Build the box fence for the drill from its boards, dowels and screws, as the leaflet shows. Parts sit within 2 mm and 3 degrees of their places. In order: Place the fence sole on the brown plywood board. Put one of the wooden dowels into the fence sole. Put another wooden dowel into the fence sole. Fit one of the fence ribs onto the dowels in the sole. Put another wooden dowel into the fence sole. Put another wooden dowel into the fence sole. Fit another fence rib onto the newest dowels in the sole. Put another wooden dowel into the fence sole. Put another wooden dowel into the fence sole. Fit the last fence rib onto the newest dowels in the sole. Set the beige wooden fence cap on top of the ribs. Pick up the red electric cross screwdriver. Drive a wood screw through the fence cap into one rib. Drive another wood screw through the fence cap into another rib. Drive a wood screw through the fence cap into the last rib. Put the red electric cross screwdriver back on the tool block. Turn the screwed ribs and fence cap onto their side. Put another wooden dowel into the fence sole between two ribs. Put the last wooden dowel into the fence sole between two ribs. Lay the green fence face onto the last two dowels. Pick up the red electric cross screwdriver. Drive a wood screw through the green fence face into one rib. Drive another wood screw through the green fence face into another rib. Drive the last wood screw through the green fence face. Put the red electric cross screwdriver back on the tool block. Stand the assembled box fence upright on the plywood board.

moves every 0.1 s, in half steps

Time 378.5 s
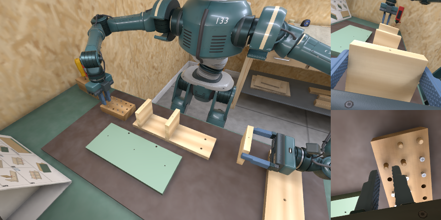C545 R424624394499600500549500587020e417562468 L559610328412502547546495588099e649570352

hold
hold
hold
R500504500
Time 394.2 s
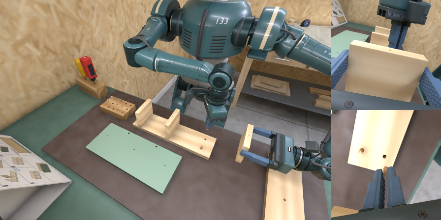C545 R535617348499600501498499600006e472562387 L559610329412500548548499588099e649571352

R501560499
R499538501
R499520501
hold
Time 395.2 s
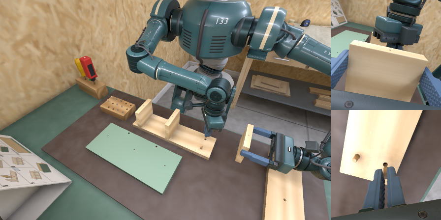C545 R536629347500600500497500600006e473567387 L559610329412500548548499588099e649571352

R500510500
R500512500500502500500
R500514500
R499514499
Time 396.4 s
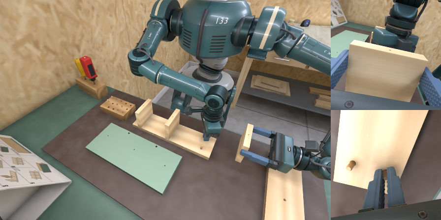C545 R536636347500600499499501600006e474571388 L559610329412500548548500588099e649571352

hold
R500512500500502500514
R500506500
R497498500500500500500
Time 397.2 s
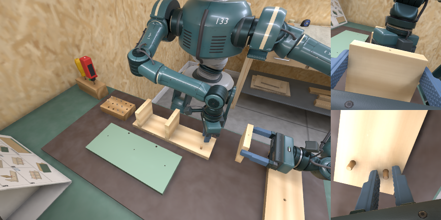C545 R536635347500600500500500600020e473571388 L559610329412500548548499588099e649571352

R499456501 L469506517
R493432501500498500500 L443510531
R484418504 L422514541
R472414503 L415512545e475522483
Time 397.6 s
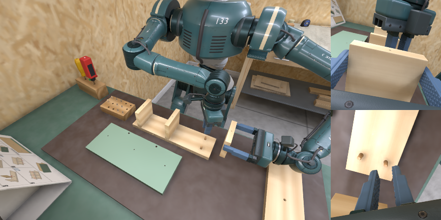C545 R534620348500600499498501600020e471564387 L546612336412500548548499588099e647574350

R460418503501502501500 L421510542
R452430500501504501500 L435506537500500500500
R453446498500504500500 L448504530
R465464498 L465500518
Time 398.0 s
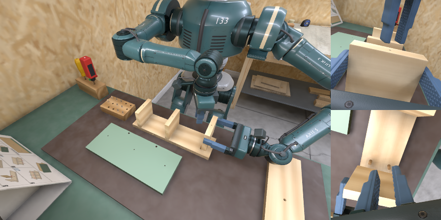C545 R524606348500600499501501600020e463556390 L532613343413499549549499587099e641579347

R476480499500502500500 L477498511
R489492500 L490500504
R497498500 L497500503
hold
hold
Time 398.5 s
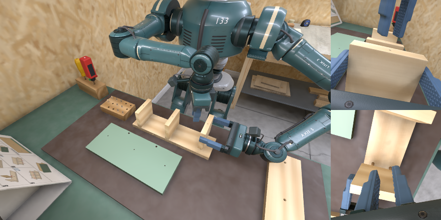C545 R522604348500600499501501600020e461555391 L531613344412500548548499588099e640580347

R504502499501500501494 L501502499
R511502494 L501506499501500501500
R524504487 L501514499
R533504482 L501518499
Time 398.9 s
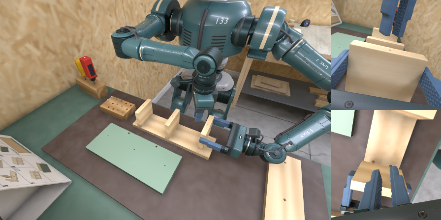C545 R524605346499600500501500600014e464555389 L531615344412499548548499588099e640581347

R535506479 L501516499
R534510480 L503514500
R528514486 L500514500
R518516490 L500514500
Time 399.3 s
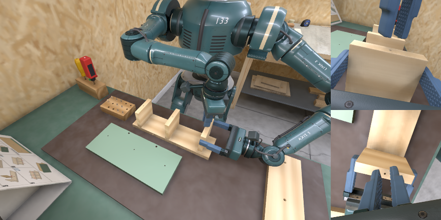C545 R531607343499600500501500600014e471555387 L531618344413498549549499587099e639583347

R510514493 L500514497500500500500
R503512497 L500516497
R501506499501500499500
hold
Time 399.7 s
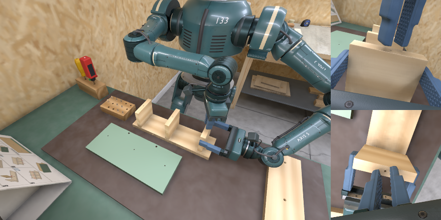C545 R533609342500600500501500600014e473557386 L531618344413497549549499587099e638583347

hold
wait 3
R497502497
hold
hold
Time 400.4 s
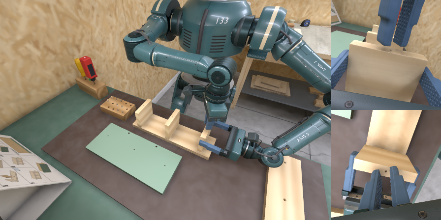C545 R533609342500600500501500600014e473557386 L531618344413497549549499587099e638583347

hold
R500502497 L500516497
R500506497 L500520497
R499514499 L500526497
R499520499 L500532497
R499522499 L501538499
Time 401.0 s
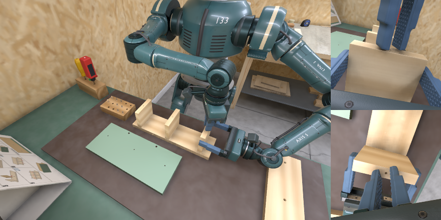C545 R533611342500600500501500600014e473558386 L531619344413496549549499587099e638584347

R500522497 L501544499
R500526497 L501548499
R500530497 L501552499
R500536497 L500552497
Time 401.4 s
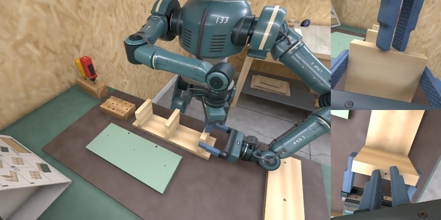C545 R533613342500600500501500600014e473559386 L531621344413493549549499587100e636587347

R499540499 L500550497
R499544499
R500546497
hold
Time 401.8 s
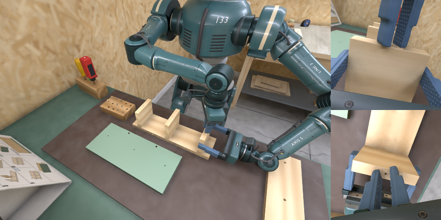C545 R533614342500600499501501600014e473560386 L531623344413493548549499587099e636588347

hold
L501526499
L499518499496500490510
L499512499
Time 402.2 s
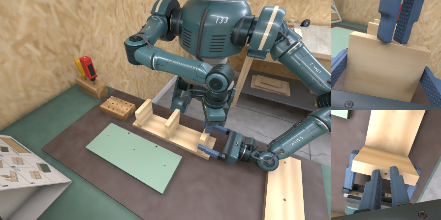C545 R533614342500600500501500600014e473560386 L531624345413496548548499587103e636588347

L497496497e504480493
L499492496e503482494
L500496494
L507496493
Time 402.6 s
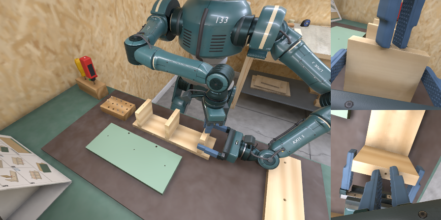C545 R533614342500600500501500600014e473559386 L530623345413498549549499587109e636585347

R499546499 L517490486500500497500
L537480472503496492500
L552472459506490486500
L560480446509478472500
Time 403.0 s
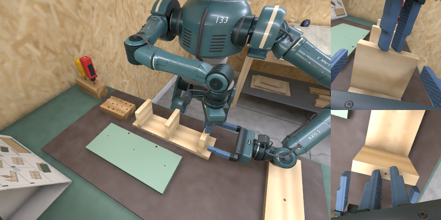C545 R533614342500600500501500600014e473559386 L538619340411503546545495589109e642579348

L560496441513468459500
L558512439516462448500
L558522437517458441500
L558524439517456441500
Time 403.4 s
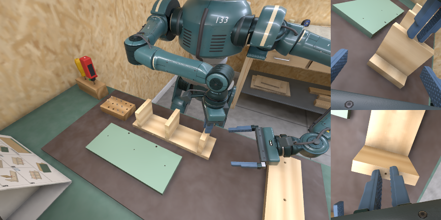C545 R533614342500600500501500600014e473559386 L550620328409533523515474596109e653565355

L555522442517458446500
L554522446517460446500
L555520448517462446500
L560520446517460446500
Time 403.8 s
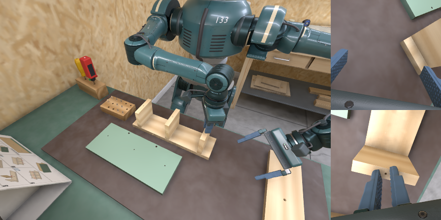C545 R533614342500600500501500600014e473559386 L563624317428569502470466589109e657558359

L565522444519456442500
L572522439519452436500
L575520439519452434500
L574520444519452436500
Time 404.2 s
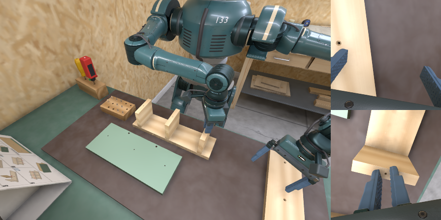C545 R533614342500600500501500600014e473559386 L578627305466594494430479568109e655559356

L567516451516456442500
L557512461514464452500e461512457
L540510472511476466500e468508467
L524508482507486479500
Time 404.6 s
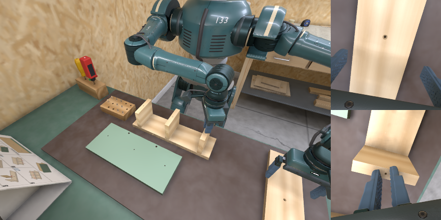C545 R533614342500600500501500600014e473560386 L589629298497600498413498549109e647562348

hold
L503506494501498496500
hold
L499504496
hold
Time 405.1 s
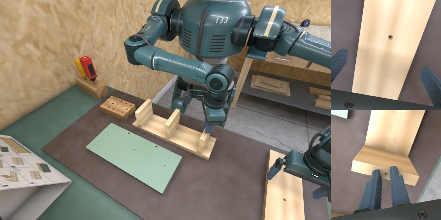C545 R533614342500600500501500600014e473560386 L590629298500600499412501547109e646563347

L497508494501502501500
L499512493
L497516492503500500500
L496522490503500500500
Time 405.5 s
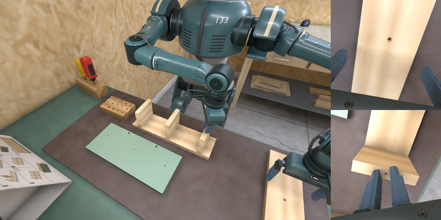C545 R533614342500600500501500600014e473560386 L589630297500600499412500548109e645563347

L497528492
L500534492
L499542493
L500544494
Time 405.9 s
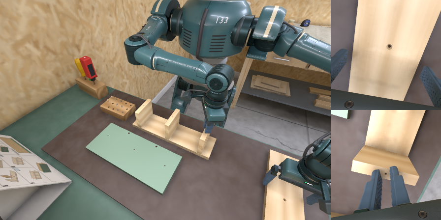C545 R533614342500600500501500600014e473560386 L589638296500600500412500548109e644565345

L499538496
L500528497
L501516496
L501508496
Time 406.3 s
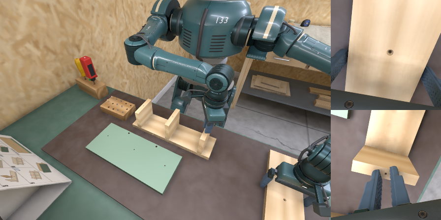C545 R533614342500600500501500600014e473560386 L589642297500600500412500548109e643567345

hold
L499504496503500500476
hold
hold
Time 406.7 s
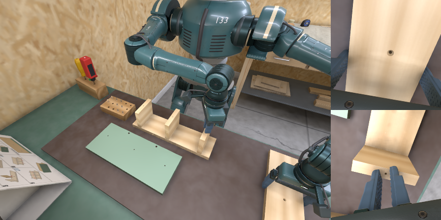C545 R533614342500600500501500600014e473560386 L589642296500600501412499548100e643567345

L499504496500502500500
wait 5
L499506493500500500500
L499508490
hold
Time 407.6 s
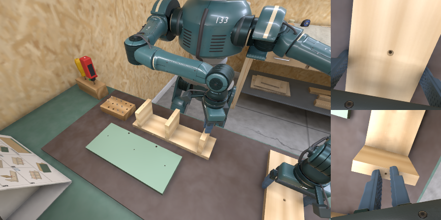C545 R533614342500600500501500600014e473560386 L589642296500600501412499548099e642567345

hold
L500508494
hold
R499542499 L500502494
R499536499 L500492494
R499524499 L500472494
R499508499 L499452496
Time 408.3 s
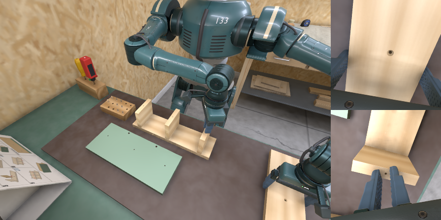C545 R533614342500600500501500600014e473559386 L589640296500600501412499548099e643567345

R499488499 L499456496
R499468499 L500476497
R500466500
hold
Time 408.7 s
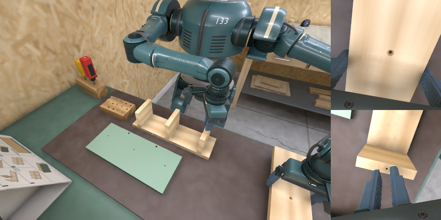C545 R533609342500600501501499600014e473557386 L589634295500600501412499548099e644565345

hold
hold
hold
hold
L499500501
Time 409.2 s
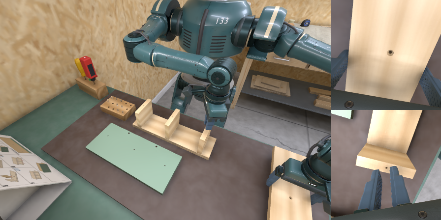C545 R533609342500600501501499600014e473557386 L589634295500600501412499548099e644565345

L499498504
R500502503 L500496506
hold
L500498500
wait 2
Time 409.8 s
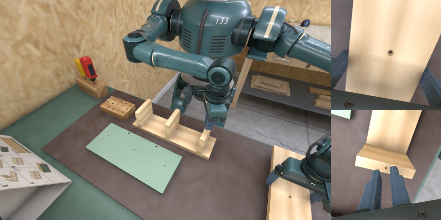C545 R533609342500600501501499600014e473557386 L589634296500600501412499548099e644565346

B500502492
B499506477
B499510460
B499512452
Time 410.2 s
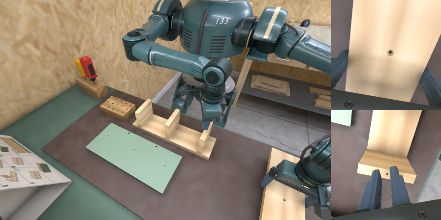C545 R530609342500600501506499600014e471557390 L584634294500600501414499552099e640565339

B500511456
B500508470
hold
hold
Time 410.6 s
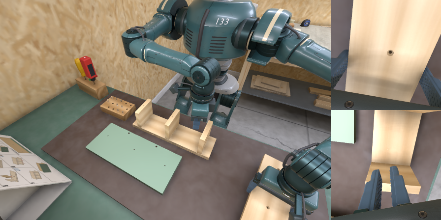C545 R522609343500600501517499599014e470557396 L570634289500600501421499561099e633565329

hold
hold
hold
R500484500500500500540 L500482500
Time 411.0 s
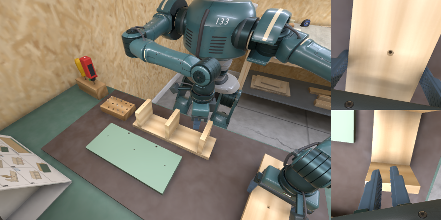C545 R522609343500600501516499599014e470557396 L571634289500600501421499561099e633565330

R500462500500500500540 L500462500
R499432502500500500540 L499432502
R495412504500498500540 L496412505500502500500
R480410513500496500534 L485408514499510502500
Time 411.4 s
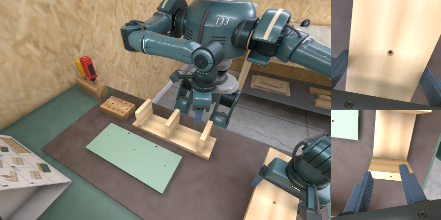C545 R522596343500600501516499599045e470550396 L571621289500600501421499561099e634562330

R465424524500492500500 L473420527499516502500
R444446538500486500500e445458537 L458440543500526500500
R430464550500482500500e433464547 L444460558500534500500
R415482561501478498500 L432478572500544500500
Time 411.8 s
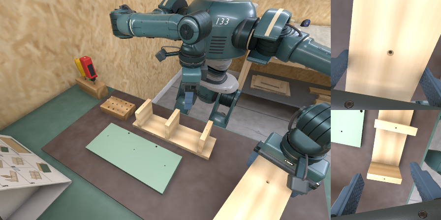C545 R511584351500600500507500600070e459541403 L562608298500600501434499575099e631560328

R407492568501476498500 L423490580500548500500
R402498572500474500500 L417496585502552501500
R401500573502474501500e422498589 L417498588502552501500e439506472
R401500573503474500500e431490596 L419498587502550501500e430504473
